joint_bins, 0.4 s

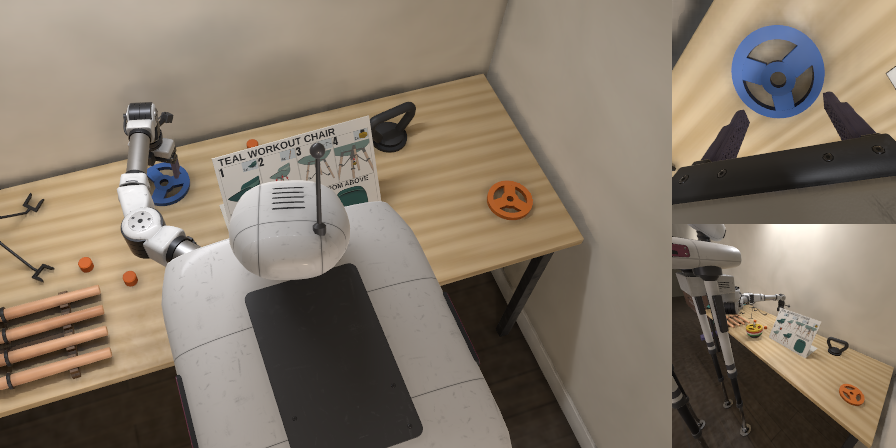R joints -46 84 91 61 95 87 17, 870 177 814, 0 0 -100, -52 -86 0, 90. Torso joints 618. Base. Camera -388 144 2395, 50 -20 -84, -33 -94 2

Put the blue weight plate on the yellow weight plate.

132 128 128 120 128 127 132 209 128 128 128 128
